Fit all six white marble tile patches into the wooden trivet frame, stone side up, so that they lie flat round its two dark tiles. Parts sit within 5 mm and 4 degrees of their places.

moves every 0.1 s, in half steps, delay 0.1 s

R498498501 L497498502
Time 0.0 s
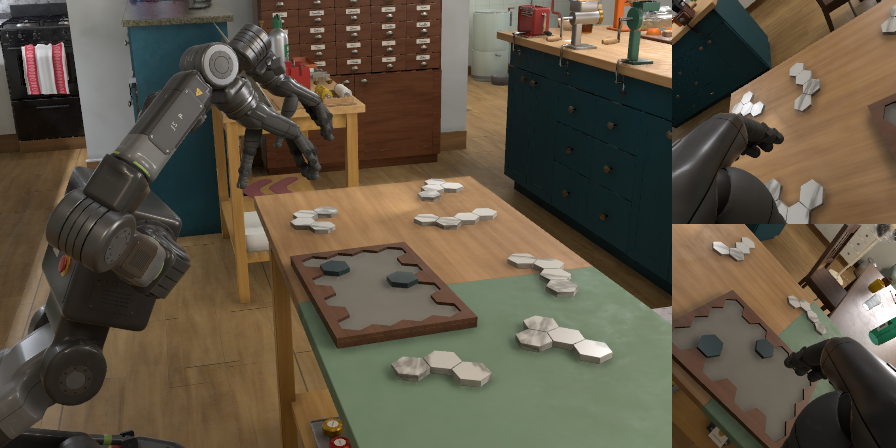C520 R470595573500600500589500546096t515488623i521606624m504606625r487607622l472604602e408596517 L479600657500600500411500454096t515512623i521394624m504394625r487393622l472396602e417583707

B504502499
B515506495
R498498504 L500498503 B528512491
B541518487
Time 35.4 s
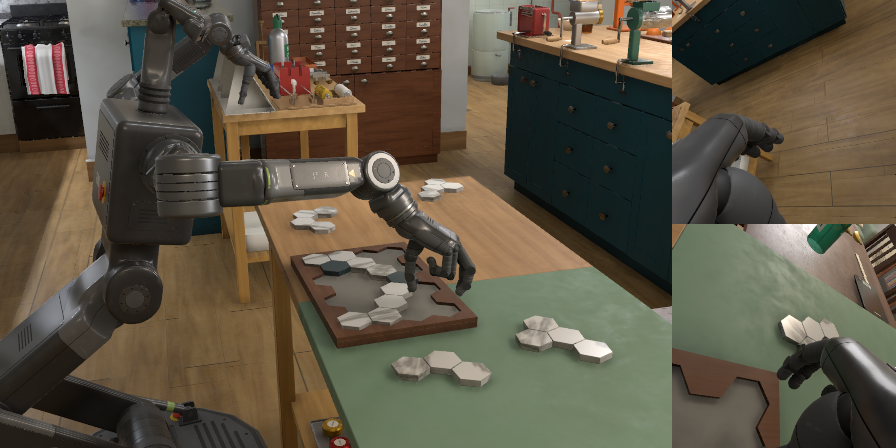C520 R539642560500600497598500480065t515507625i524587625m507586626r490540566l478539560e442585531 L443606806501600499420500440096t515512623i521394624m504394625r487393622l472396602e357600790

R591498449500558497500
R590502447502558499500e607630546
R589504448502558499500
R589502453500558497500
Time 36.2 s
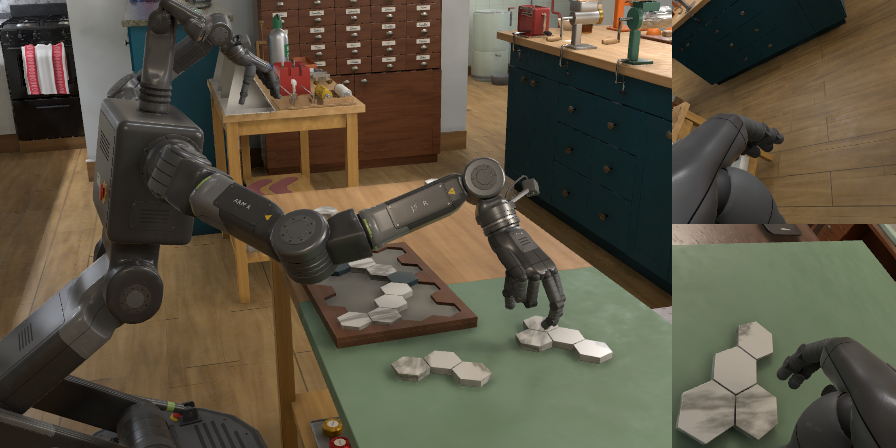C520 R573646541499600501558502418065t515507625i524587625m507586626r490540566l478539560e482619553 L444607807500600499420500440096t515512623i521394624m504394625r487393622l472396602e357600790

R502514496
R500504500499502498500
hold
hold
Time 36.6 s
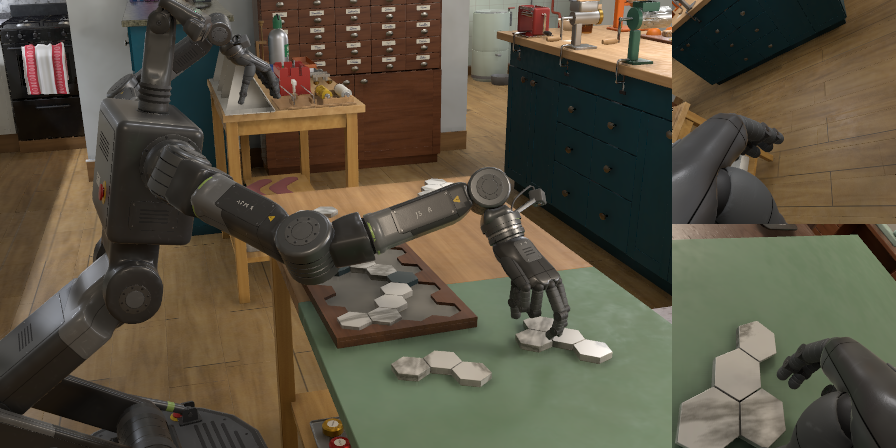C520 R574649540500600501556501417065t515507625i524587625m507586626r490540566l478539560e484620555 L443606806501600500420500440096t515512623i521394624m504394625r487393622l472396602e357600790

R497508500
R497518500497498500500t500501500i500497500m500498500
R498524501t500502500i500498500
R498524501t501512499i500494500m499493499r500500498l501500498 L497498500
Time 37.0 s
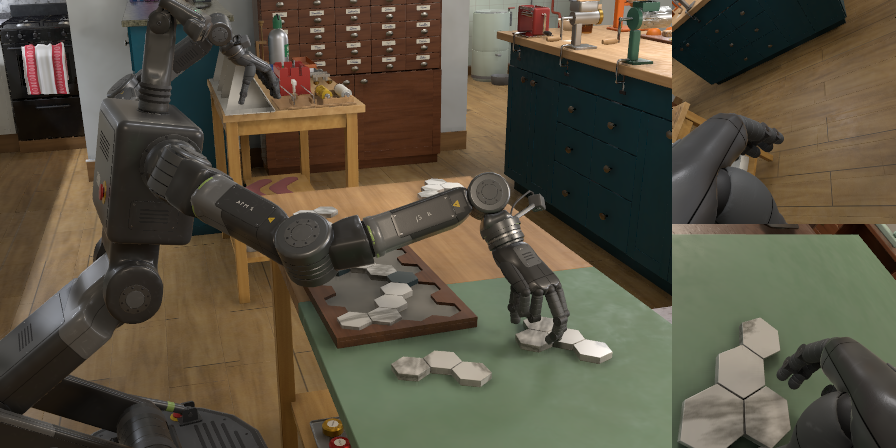C520 R574653541500600499556499417063t515508625i524585625m507585626r490540566l478539560e483622555 L443607806500600499420500440096t515512623i521394624m504394625r487393622l472396602e357600790

R498520501t500499500i500499500m500499500r499500500l501500500
R498512501t500508499i500495500m500496499r500500499l500500499
R498506501t500496500i500502500m500503500r500500501l500500501
hold
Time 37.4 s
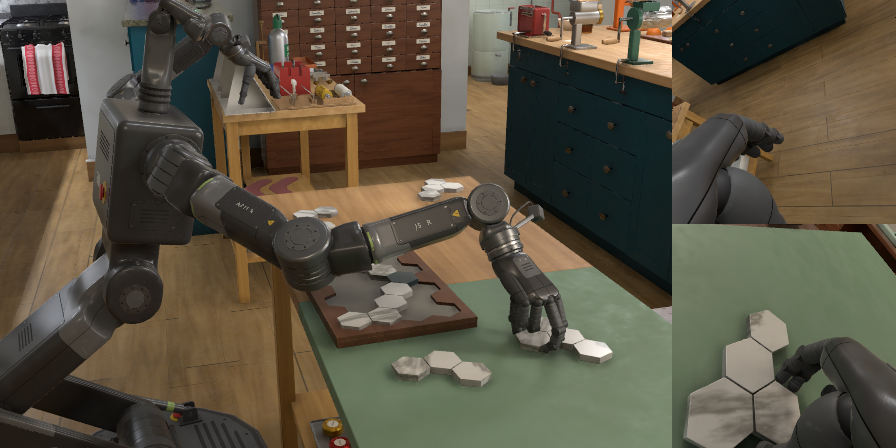C520 R574656541500600499556499417053t515513624i524582625m506581625r490540565l479539559e482623555 L443607806500600499420500440096t515512623i521394624m504394625r487393622l472396602e357600790

Rt500495500
R499498498t500503500i500497500m500497500
Rt500510500i500490500m500490500
Rt500512500i500488500m500488500
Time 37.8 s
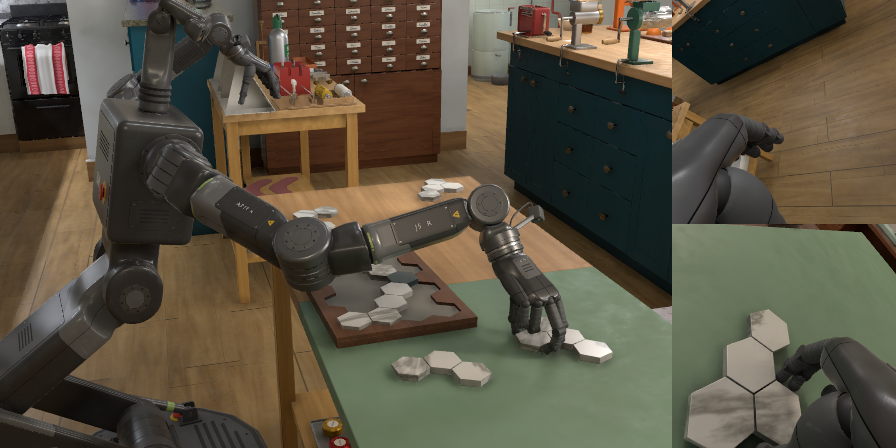C520 R574656541500600499556499417056t515511624i524582625m506582625r490540566l479539559e482623555 L443607806501600499420500440096t515512623i521394624m504394625r487393622l472396602e357600790

Rt500508500i500497500m500497500r500500499
Rt501520497i499493499m500494498r500500497l500500498
Rt502532492i498488497m500489496l501500497
R497496500t503533491i498486497m499486496r500500497
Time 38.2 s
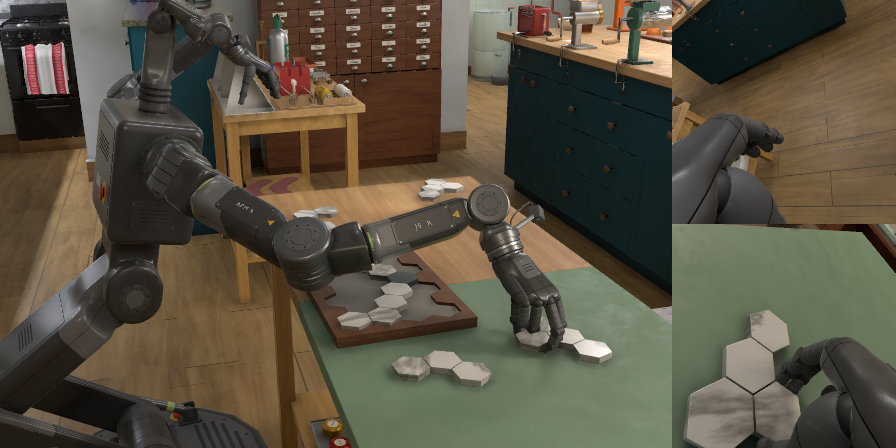C520 R574656541500600499556500417048t515516625i524578626m506578625r490540564l479539558e482623555 L443607807500600499420500440096t515512623i521394624m504394625r487393622l472396602e357600790

R499488498t503534490i499483496m499483495r500500497l501501497
R499476498i499482497r500500497
R497456500r500500497l500500498
R497442500r500500497l500500498
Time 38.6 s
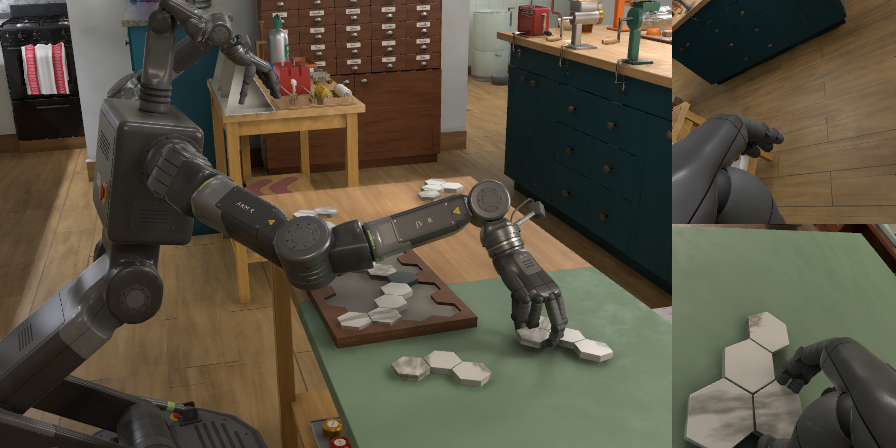C520 R574652541499600499556500417046t515517624i524578625m506578625r490540560l479540555e483622555 L443606806500600500420500440096t515512623i521394624m504394625r487393622l472396602e357600790

R498442501
R498456501r500501498l500501498
R498476501
hold
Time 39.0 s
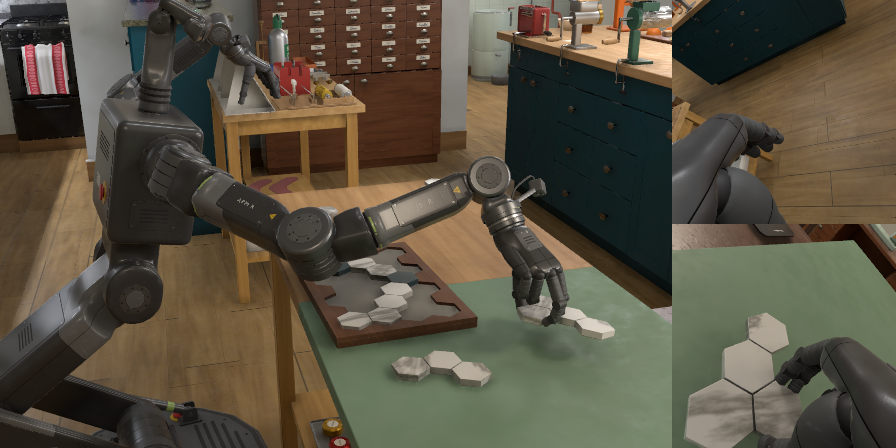C520 R574644541500600499556500417046t515517624i524578626m506578625r490540558l479540553e484619556 L443606806501600500420500440096t515512623i521394624m504394625r487393622l472396602e357600790

Rr499501499l500501499
hold
hold
Rr500501499l500500499
R497494500
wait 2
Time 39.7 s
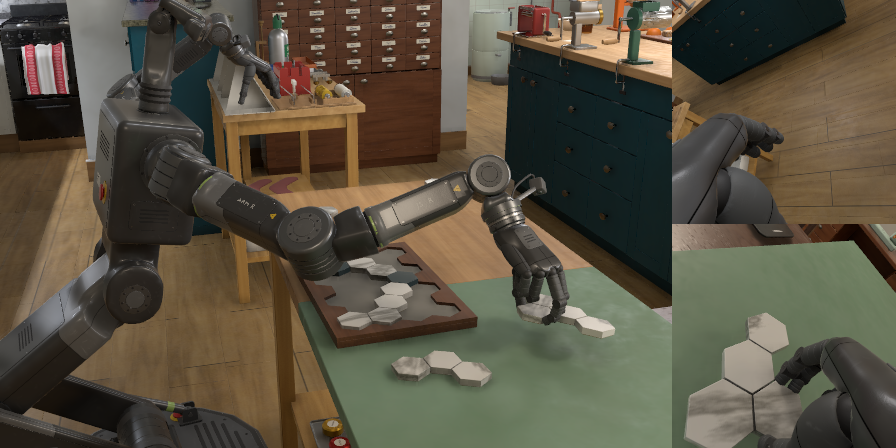C520 R574644541500600499556500417046t515517624i524578626m506578625r490542556l478541551e484619556 L443606806500600499420500440096t515512623i521394624m504394625r487393622l472396602e357600790

R491494504502490499500
R484492509502478499500
R478490514502464499500e461494459
R473488517502452499500e452486451
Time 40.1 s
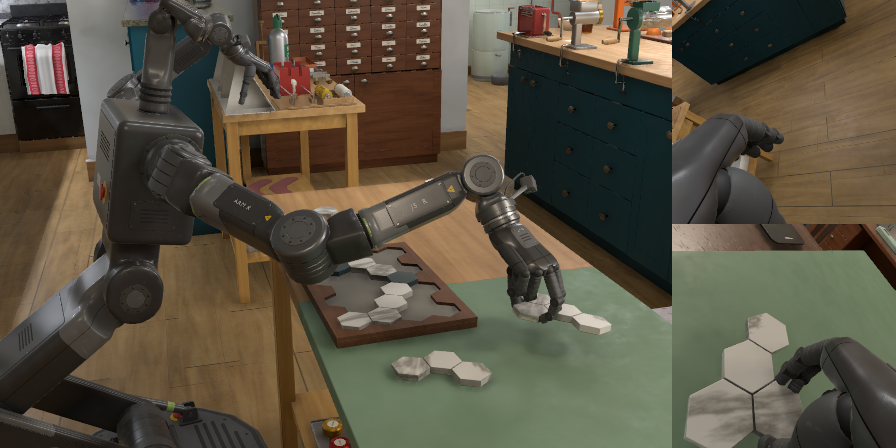C520 R572643542500600500565500424046t515517624i524578626m506578625r490542556l478541551e482619553 L443607806500600499420500440096t515512623i521394624m504394625r487393622l472396602e357600790

R470488519502444499500e445482448
R468490523502438499500e445480451
R466490525503438500500e446470455
R466490525503436500500e449458460
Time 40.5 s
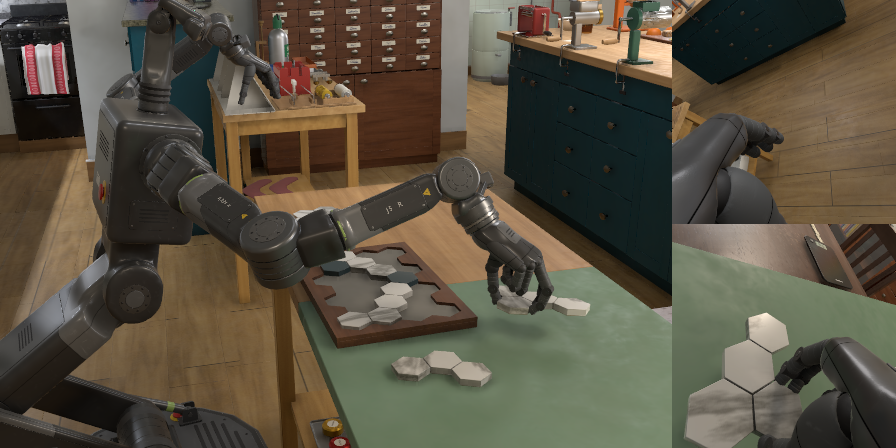C520 R565642547499600500593501462046t515517624i524578626m506578625r490542556l478541551e468614541 L443607806500600499420500440096t515512623i521394624m504394625r487393622l472396602e357600790

R465492523503436500500
R466494522503436500500
R468494523503438500500
R468494523504438499500
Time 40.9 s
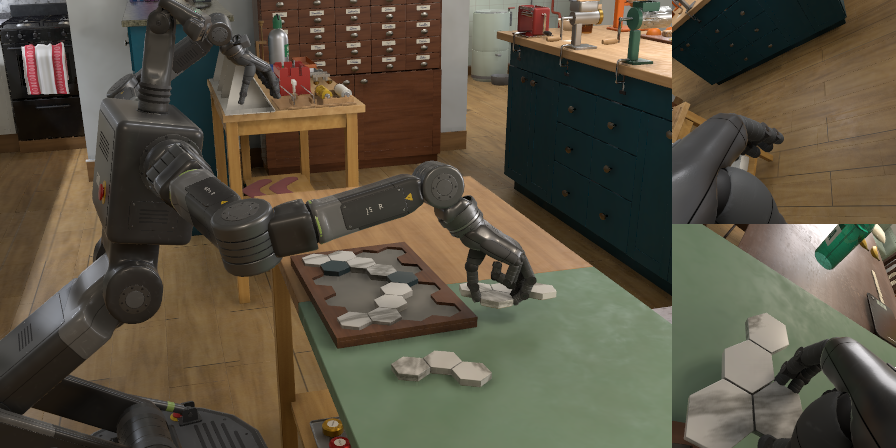C520 R559642551498600500600502503046t515517624i524578626m506578625r490542556l478541551e461607536 L443606806501600499420500440096t515512623i521394624m504394625r487393622l472396602e357600790

R466494522504438499500
R466494522503436498500
R468496523504436499500
R466496522503438500500
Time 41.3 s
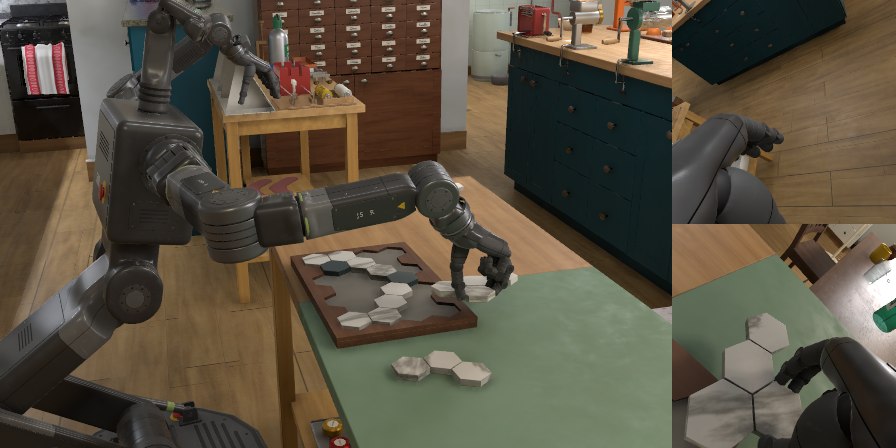C520 R552641556498600500588501548046t515517624i524578626m506578625r490542556l478541551e457602534 L443606806501600499420500440096t515512623i521394624m504394625r487393622l472396602e357600790

R468496523503438500500
R468494523503436500500
R468496523503438500500
R468500523503440500500
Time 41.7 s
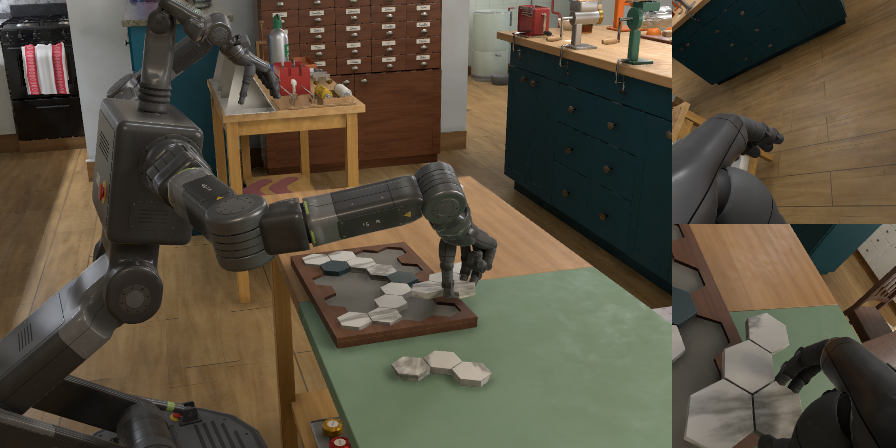C520 R546641561498600501557501582046t515517624i524578626m506578625r490542556l478541551e459605535 L443606806501600500420500440096t515512623i521394624m504394625r487393622l472396602e357600790

R471508518503450500500
R479516515504462502500
R486520508501478502500
R492518503
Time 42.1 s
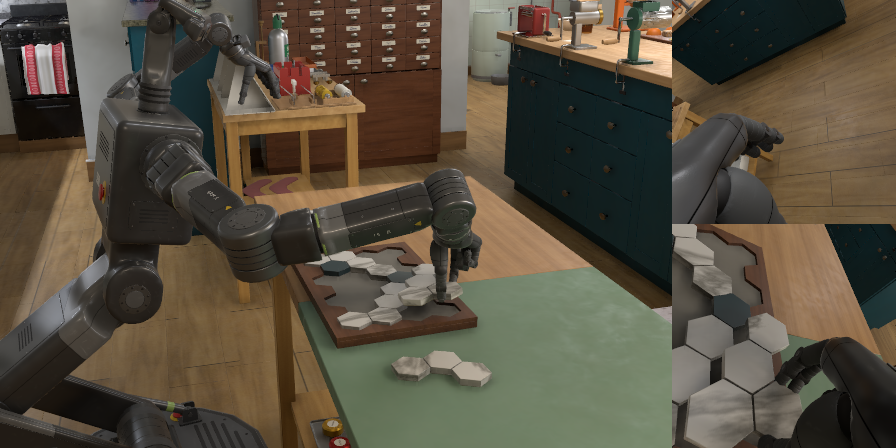C520 R541644565498600502527499596046t515517624i524578626m506578625r490542556l478541551e463611537 L443606806501600499420500440096t515512623i521394624m504394625r487393622l472396602e357600790

R496508501501498502500
R498500501
hold
hold
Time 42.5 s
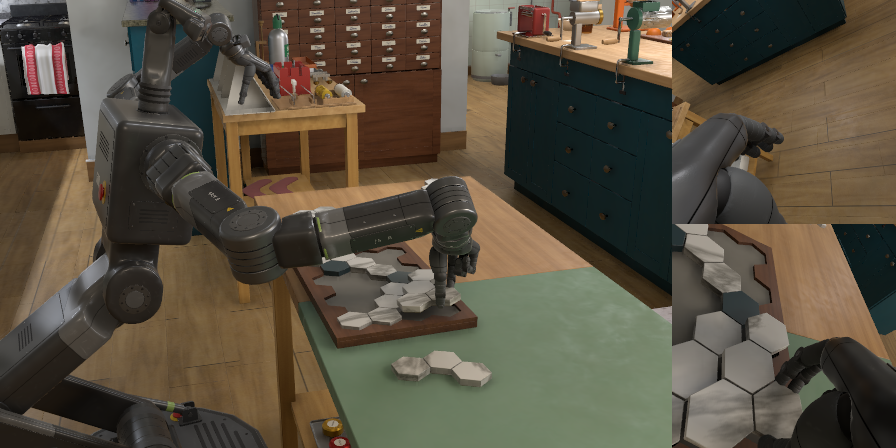C520 R540647565497600502525499597046t515517624i524578626m506578625r490542556l478541551e464611537 L443606806501600500420500440096t515512623i521394624m504394625r487393622l472396602e357600790

hold
R497498500
R497500500501502502500
R497502500
R498504501
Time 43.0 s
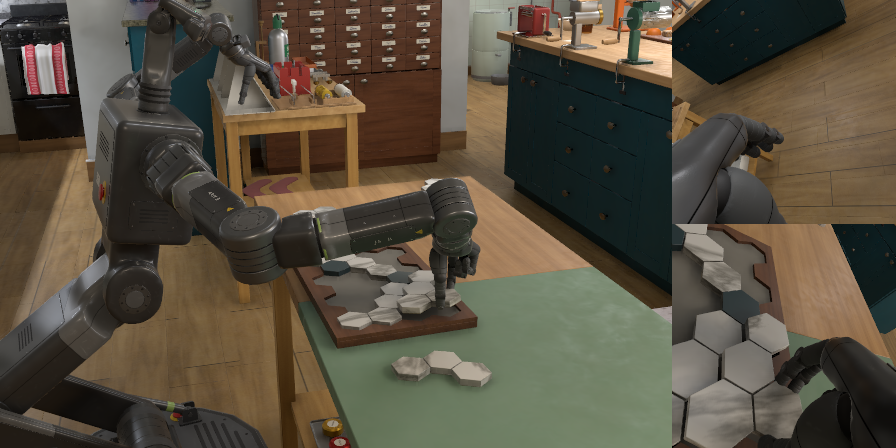C520 R540647565497600502526499596046t515517624i524578626m506578625r490542556l478541551e464611537 L443606806500600499420500440096t515512623i521394624m504394625r487393622l472396602e357600790

R498506501
R498506501
R497506500
R497506500
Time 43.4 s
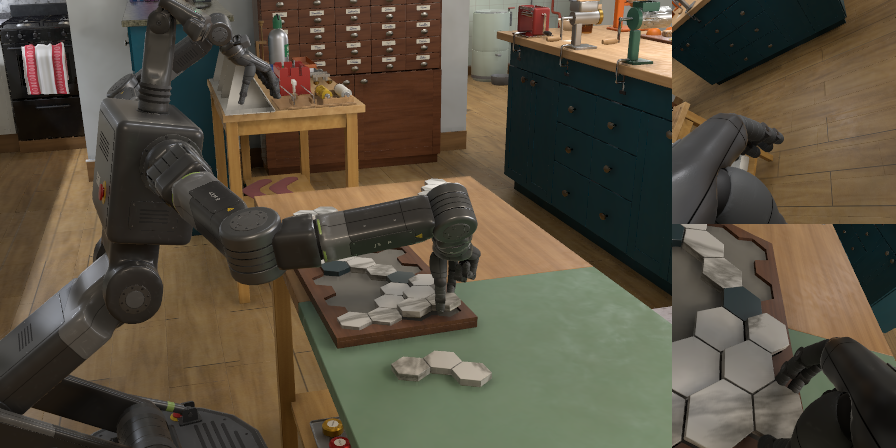C520 R540650565496600502526499596046t515517624i524578626m506578625r490542556l478541551e463612537 L443606806500600499420500440096t515512623i521394624m504394625r487393622l472396602e357600790

R497504500
R498502501
hold
hold
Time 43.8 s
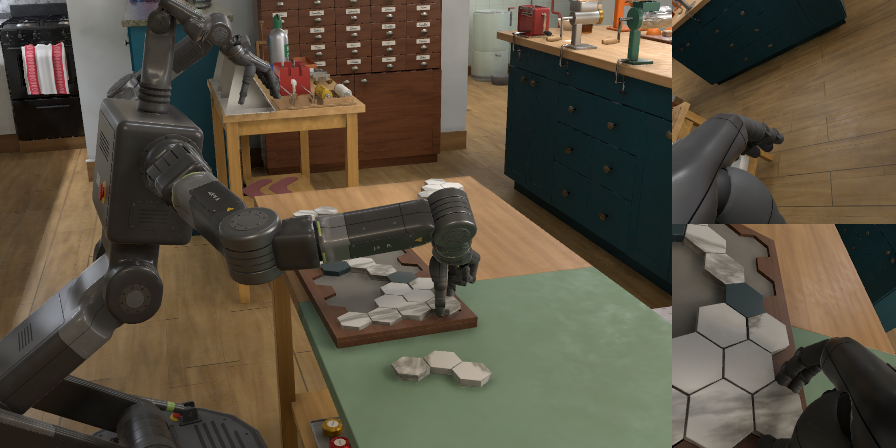C520 R540651565497600502526499596046t515517624i524578626m506578625r490542556l478541551e463612537 L443606806500600500420500440096t515512623i521394624m504394625r487393622l472396602e357600790

Rt502533491m500483496r500501499
hold
hold
hold
R498498501500498500500t501525494i499486498m500487497
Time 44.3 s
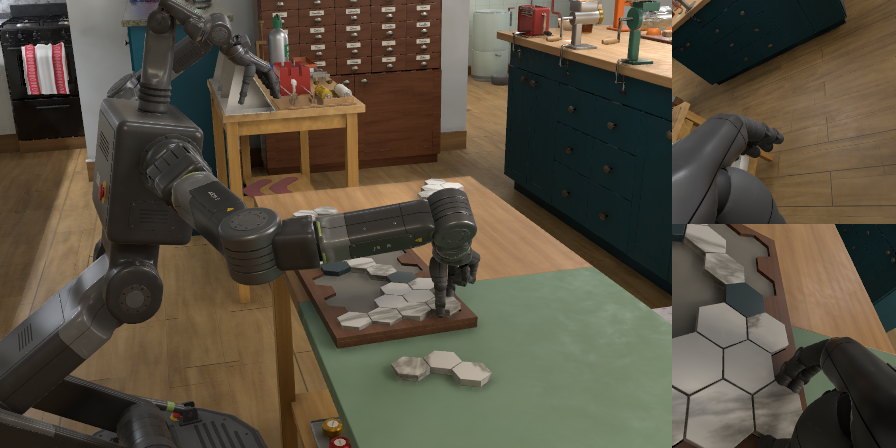C520 R540651565497600502526499596046t515517624i524578626m506578625r490543556l478541551e463612537 L443606806500600500420500440096t515512623i521394624m504394625r487393622l472396602e357600790

Rt500509499i500495499m500496499
Rt500499500i500501500m500501500
Rt500499500
Rt500499500i500502500m500502500
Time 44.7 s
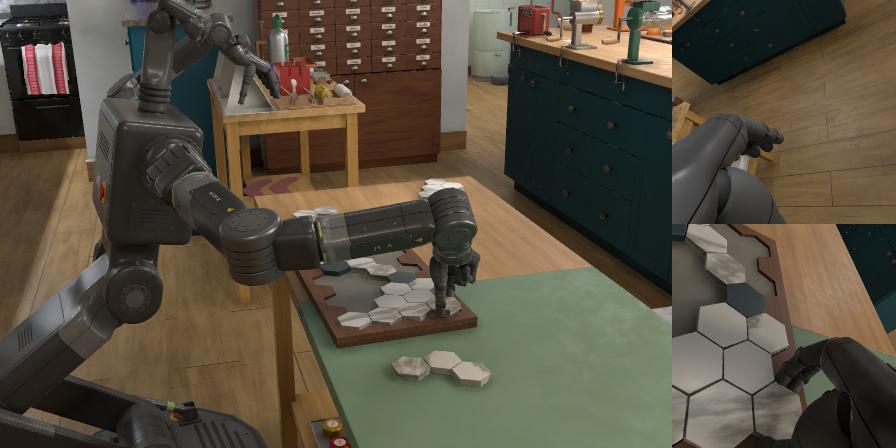C520 R540651565497600502526499597049t515515625i524579626m506579625r490543556l478541551e463612537 L443606806501600499420500440096t515512623i521394624m504394625r487393622l472396602e357600790

Rt500499500i500502500m500502500
Rt500494500i500506500m500506500r500499502l500499501
Rt501492500
Rt501492499i500502500m500503500r500499505l501498505
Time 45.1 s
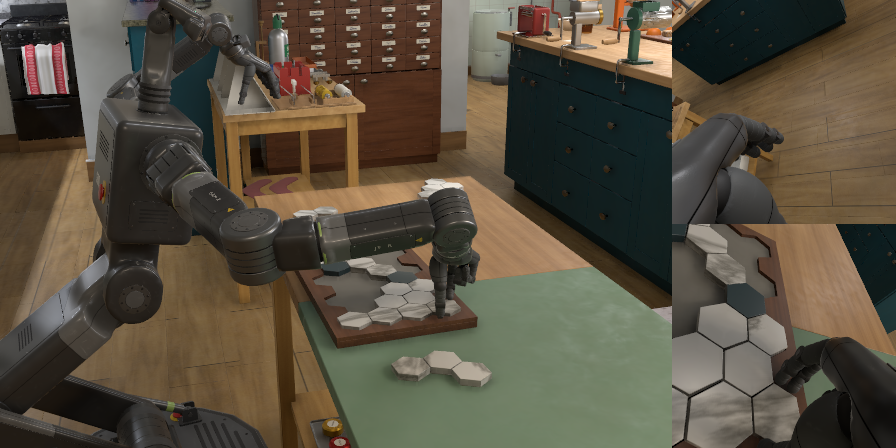C520 R540651565496600502526499597057t514512625i524583626m506583625r490542556l478541551e463612537 L443607806501600499420500440096t515512623i521394624m504394625r487393622l472396602e357600790

Rt501498500r500499504l501499504
Rt500501500m500499500r500499507
Rl500501503
Rt500502500r500499504l500500503
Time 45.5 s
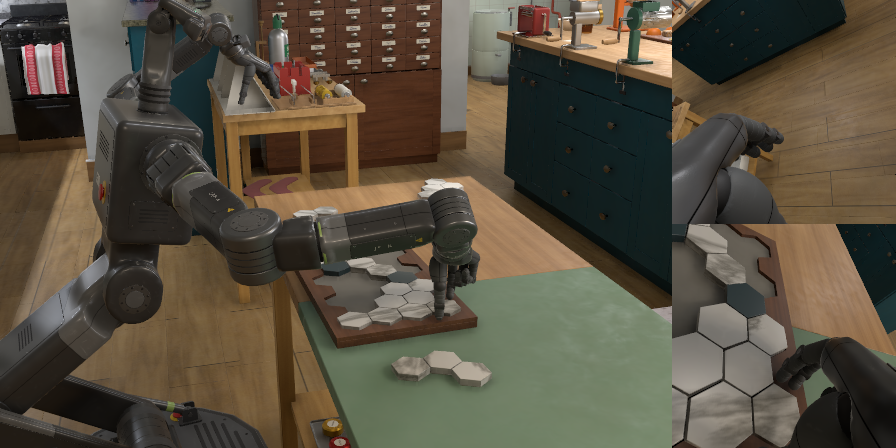C520 R540651565496600502525499597063t515507624i524584626m507585625r490541562l478540555e463612537 L443607806501600499420500440096t515512623i521394624m504394625r487393622l472396602e357600790

Rr500500502
hold
R497496500t500498500i500503500m500502500l500500501
R497484500m500503500
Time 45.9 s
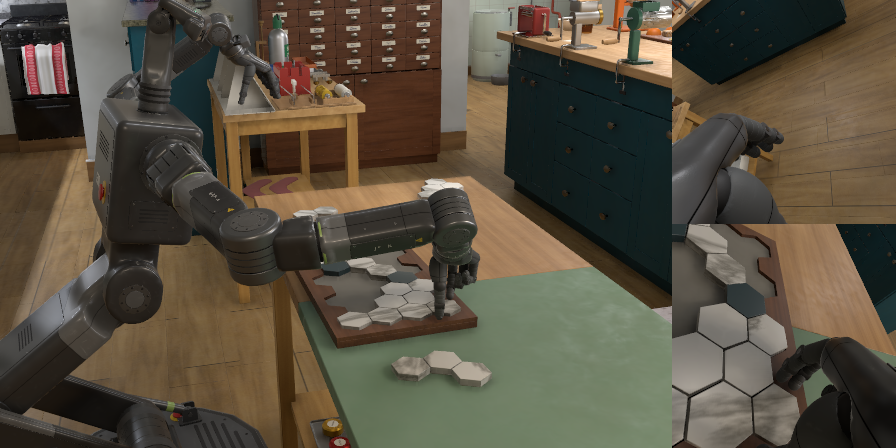C520 R540651565496600502525499597061t515509624i524584626m506585625r490540566l478540558e463612537 L443607806501600499420500440096t515512623i521394624m504394625r487393622l472396602e357600790

R499470498i500502500m500502500
R500460490500506500500
R501458477500514500500
R503466449497530500500l501499501
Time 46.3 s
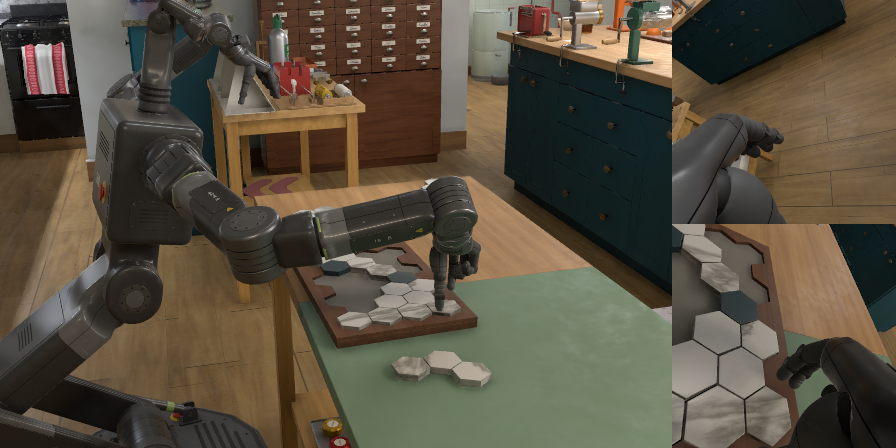C520 R540645563497600502529499596065t515507624i524587626m507587625r490540566l478540559e464611537 L443607806500600499420500440096t515512623i521394624m504394625r487393622l472396602e357600790

R505480425497544500500
R506490409499552498500
R505496408499554498500
R506496406496556498500
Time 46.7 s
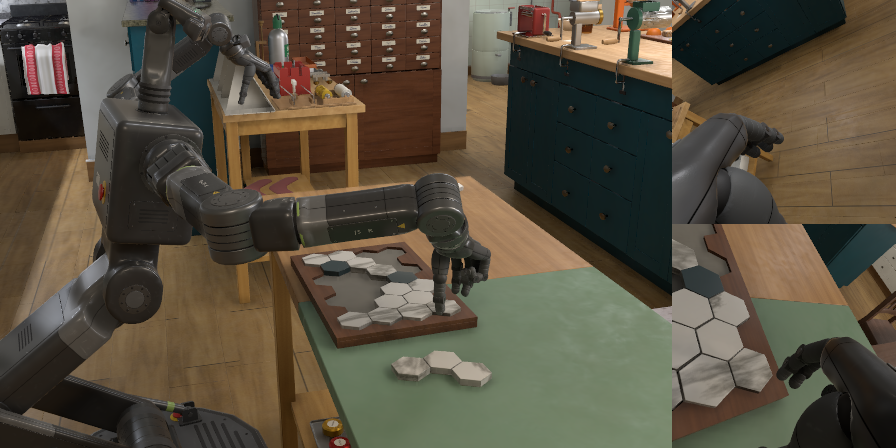C520 R542642545497600502562500579065t515507624i524587626m507587625r490540566l479539560e455599533 L443606806501600499420500440096t515512623i521394624m504394625r487393622l472396602e357600790

R506498406496556498500
R506498409498556497500
R507500411498554497500
R505510422499546498500
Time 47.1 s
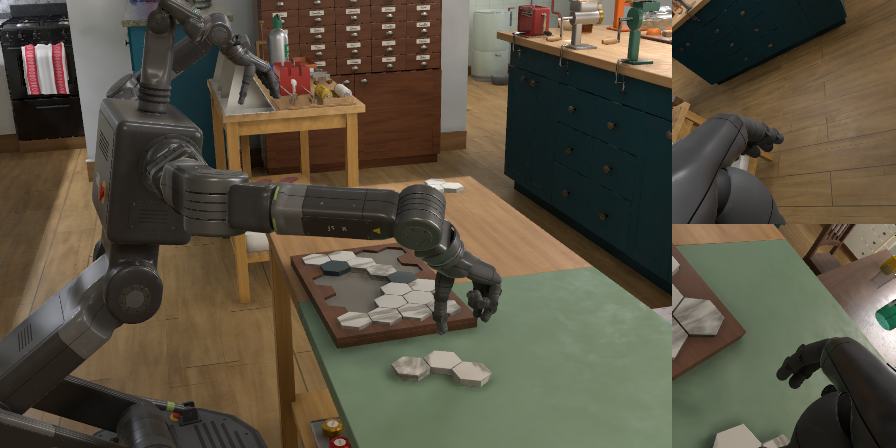C520 R543642527499600501586500551065t515507624i524587626m507587625r490540566l479539560e451592532 L443606806501600499420500440096t515512623i521394624m504394625r487393622l472396602e357600790

R504524438499538498500
R503530463497524500500
R502528486
R500518497
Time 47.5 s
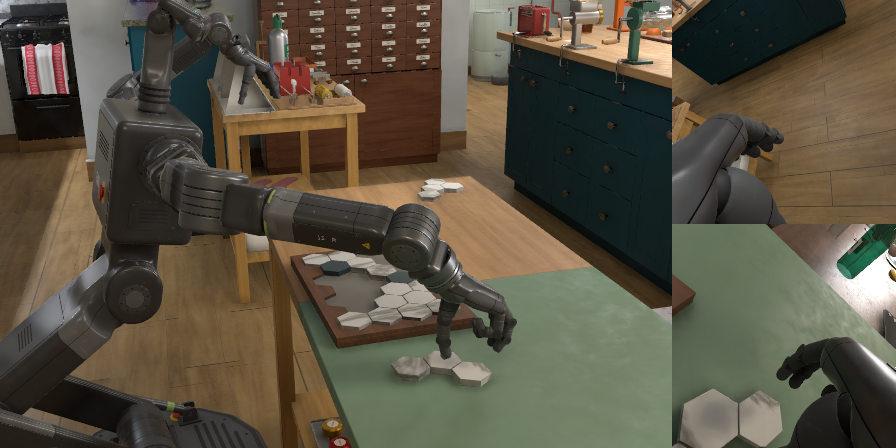C520 R544647516500600500595500530065t515507624i524587626m507587625r490540566l479539560e450591532 L443606806501600500420500440096t515512623i521394624m504394625r487393622l472396602e357600790

R498504501500500500500
hold
hold
hold
hold
